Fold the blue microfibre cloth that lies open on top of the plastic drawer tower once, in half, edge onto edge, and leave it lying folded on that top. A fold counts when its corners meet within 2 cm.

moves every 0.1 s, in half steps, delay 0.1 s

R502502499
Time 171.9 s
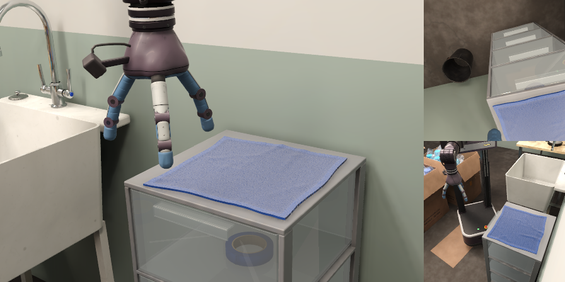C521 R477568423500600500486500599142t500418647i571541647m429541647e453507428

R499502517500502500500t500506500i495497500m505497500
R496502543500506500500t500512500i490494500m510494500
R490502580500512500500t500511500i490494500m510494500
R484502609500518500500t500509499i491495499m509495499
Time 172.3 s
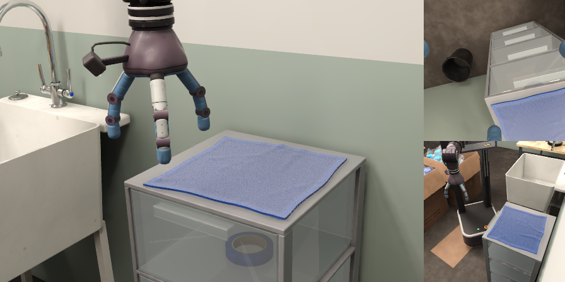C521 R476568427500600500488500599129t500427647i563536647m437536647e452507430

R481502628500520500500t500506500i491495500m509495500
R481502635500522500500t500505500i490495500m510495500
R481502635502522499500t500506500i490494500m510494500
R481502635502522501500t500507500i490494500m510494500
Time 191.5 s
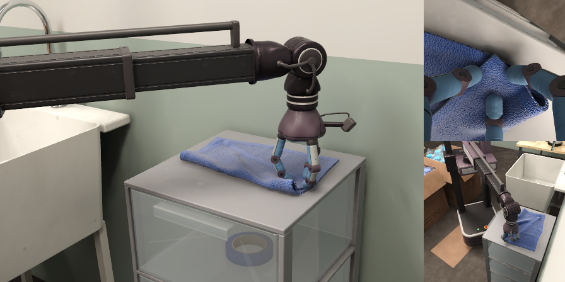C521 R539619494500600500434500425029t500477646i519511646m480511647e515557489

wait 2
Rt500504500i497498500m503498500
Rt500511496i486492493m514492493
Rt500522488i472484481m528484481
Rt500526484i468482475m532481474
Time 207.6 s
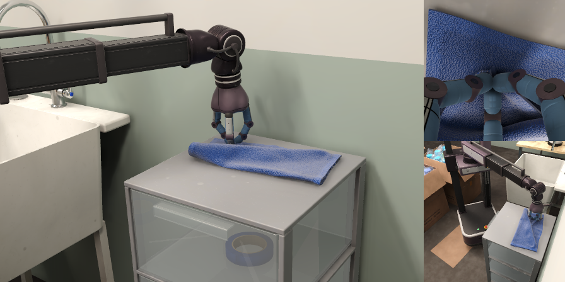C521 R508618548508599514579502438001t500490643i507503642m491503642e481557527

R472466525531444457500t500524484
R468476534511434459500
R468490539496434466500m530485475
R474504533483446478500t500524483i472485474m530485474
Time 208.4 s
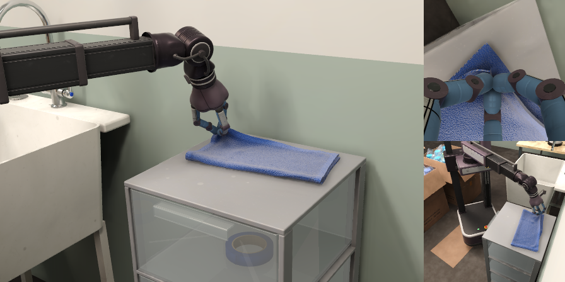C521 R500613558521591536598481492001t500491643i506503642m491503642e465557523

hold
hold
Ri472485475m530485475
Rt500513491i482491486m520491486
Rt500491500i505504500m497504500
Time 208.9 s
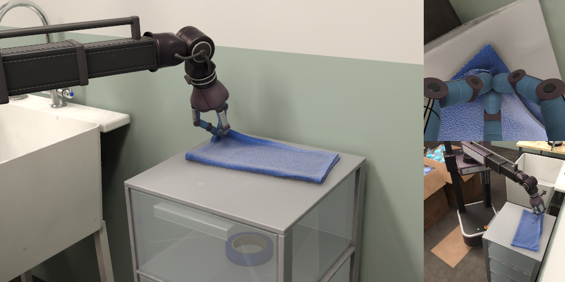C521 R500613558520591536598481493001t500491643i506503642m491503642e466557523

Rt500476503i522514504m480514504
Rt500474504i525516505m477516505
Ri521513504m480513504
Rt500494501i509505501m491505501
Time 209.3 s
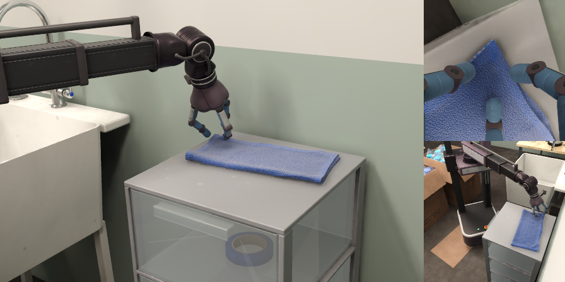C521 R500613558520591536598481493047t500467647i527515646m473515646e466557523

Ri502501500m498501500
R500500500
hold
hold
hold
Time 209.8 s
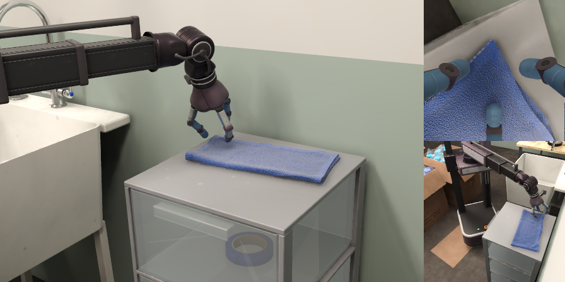C521 R500614558520591535598481493056t500464647i531518647m469518647e466557523

R500500500
hold
R500496500501500498500
R499484496516500491500
R495464489532500482500
R484440465548500473500
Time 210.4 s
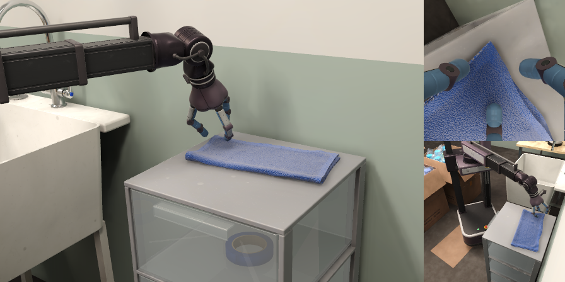C521 R500611558524587542597477492056t500464647i531518647m469518647e463557519

R467424439554500470500
R452430408545500474500
R446450395530500483500
R451474404
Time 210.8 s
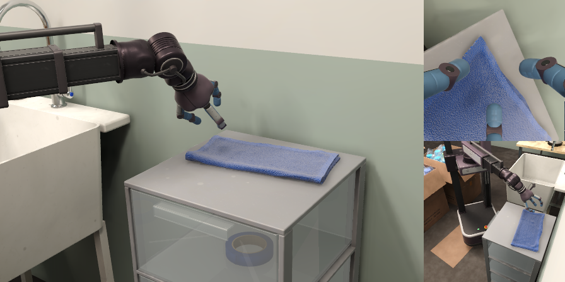C521 R494600548536570562593466484056t500464647i531518647m469518647e451557502

R462490428
R477498459
hold
hold
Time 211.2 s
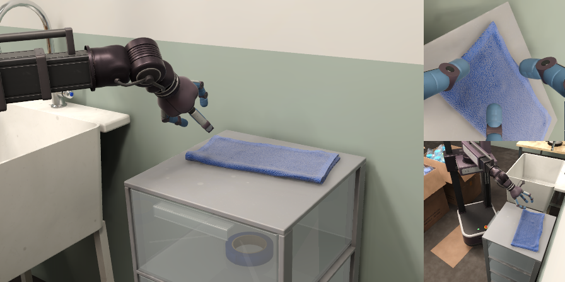C521 R487598536537566565592465483056t500464647i531518647m469518647e441557488

hold
hold
hold
hold
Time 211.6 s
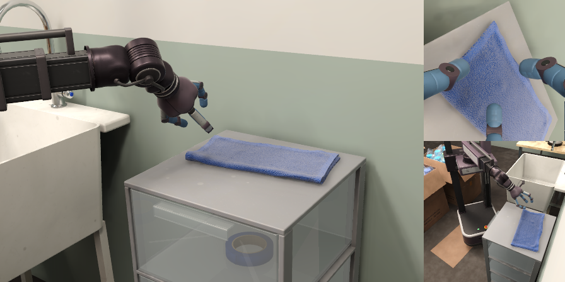C521 R487598536537566565592465483056t500464647i531518647m469518647e441557488

hold
hold
hold
hold
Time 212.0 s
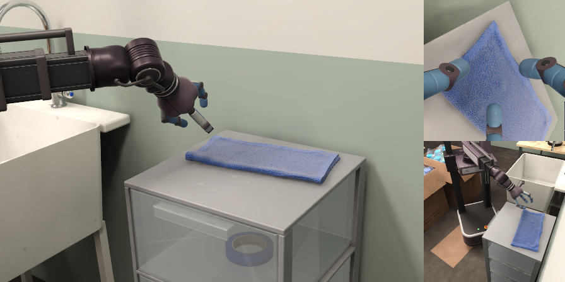C521 R488598536537566565592465483056t500464647i531518647m469518647e441557488

hold
hold
hold
hold
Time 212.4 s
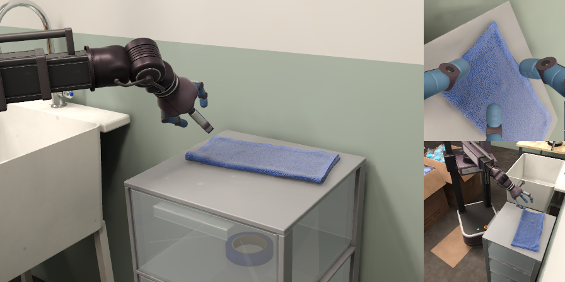C521 R488598536537566565592465483056t500464647i531518647m469518647e441557488

done
